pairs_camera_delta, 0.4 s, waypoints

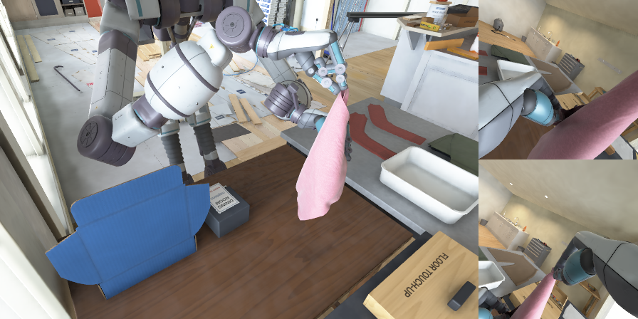R 217 -166 638, 59 76 27, 70 -33 -63, 0, tips 20 52 153, 25 66 155, 9 56 79. L 285 -11 795, 18 88 -43, -98 12 -17, 0, tips 21 -49 154, 25 -68 156, 9 -56 78. Base. Camera 736, 3 -79 -61

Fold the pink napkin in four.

R: position x=-11 y=+2 z=+5 rotation rx=+0.0 ry=+0.4 rz=+0.3 thumb thumb_x=+2 thumb_y=+10 thumb_z=-3 index index_x=+2 index_y=-11 index_z=-4 middle middle_x=+0 middle_y=+0 middle_z=+0 | L: position x=+21 y=-11 z=-1 rotation rx=+3.6 ry=+7.3 rz=+6.6 grip=+1 thumb thumb_x=+1 thumb_y=-12 thumb_z=-4 index index_x=+2 index_y=+12 index_z=-4 middle middle_x=+0 middle_y=+0 middle_z=+0 | base forward=+0 left=+0 turn_left=+0.0
